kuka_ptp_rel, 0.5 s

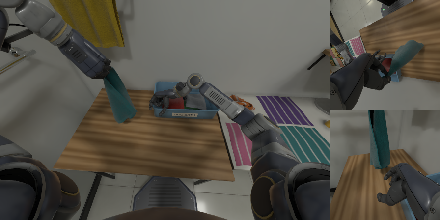R joints 29 64 -73 83 102 -65 -2, 449 47 170, -48 39 -79, 56 82 6, 27, tips 15 18 124, 15 76 125, 6 44 74, -10 40 66, -21 39 59. L joints 56 100 -49 94 110 -103 -107, 465 220 392, 74 -4 -67, 57 55 61, 0, tips 18 -38 123, 17 -54 124, 7 -45 63, -10 -43 56, -22 -41 51. Torso joints 501. Base. Head 0 52. Camera 109 1 615, 61 0 -79, 0 -100 0

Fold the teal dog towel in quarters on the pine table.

R: PTP_REL {A1 -5.50, A2 2.62, A3 2.73, A4 -9.29, A5 5.34, A6 -7.48, A7 -9.00}
R: GRIP(27.5)
L: PTP_REL {A1 0.62, A2 -0.67, A3 1.54, A4 3.13, A5 0.75, A6 -2.89, A7 -12.59}
